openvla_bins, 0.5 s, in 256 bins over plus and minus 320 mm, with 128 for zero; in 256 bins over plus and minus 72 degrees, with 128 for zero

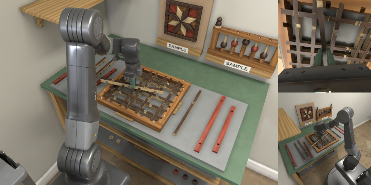R -28 -39 1133, 3 73 69, 32 -66 68, 11. Base. Camera 1661, -1 -72 -69

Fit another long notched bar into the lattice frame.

144 140 121 128 142 141 0 128 128 128
